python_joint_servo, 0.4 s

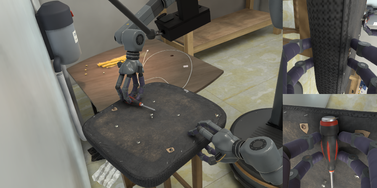R joints 52 78 -68 84 -92 52 0, 658 -481 227, 37 8 -92, -93 -4 -37, 32, tips 22 -25 176, 22 26 175, -22 25 176, -22 -24 176. L joints 38 15 -51 49 -69 66 -100, 648 -110 167, -11 -90 -42, -4 -42 91, 63, tips 22 46 175, 22 -37 175, -22 -36 175, -22 45 175. Torso joints 526. Camera 1243 319 873, -53 -65 -54, -71 69 -14
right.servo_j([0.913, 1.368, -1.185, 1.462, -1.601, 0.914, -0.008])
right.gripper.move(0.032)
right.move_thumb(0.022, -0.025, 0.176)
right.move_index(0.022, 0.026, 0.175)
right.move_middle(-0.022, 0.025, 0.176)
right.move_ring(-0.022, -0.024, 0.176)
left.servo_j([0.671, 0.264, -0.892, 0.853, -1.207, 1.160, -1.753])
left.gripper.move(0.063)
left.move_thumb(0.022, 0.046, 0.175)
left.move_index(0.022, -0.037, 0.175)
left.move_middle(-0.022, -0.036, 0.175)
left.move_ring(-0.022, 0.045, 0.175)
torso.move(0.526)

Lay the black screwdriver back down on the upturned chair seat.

right.servo_j([0.958, 1.308, -1.178, 1.396, -1.617, 1.054, -0.012])
right.gripper.move(0.014)
right.move_thumb(0.022, -0.002, 0.167)
right.move_index(0.022, -0.003, 0.163)
right.move_middle(-0.022, -0.005, 0.164)
right.move_ring(-0.022, 0.005, 0.163)
left.servo_j([0.681, 0.265, -0.903, 0.854, -1.222, 1.159, -1.747])
left.gripper.move(0.049)
left.move_thumb(0.022, 0.015, 0.167)
left.move_index(0.022, 0.005, 0.159)
left.move_middle(-0.022, 0.007, 0.156)
left.move_ring(-0.022, -0.003, 0.160)
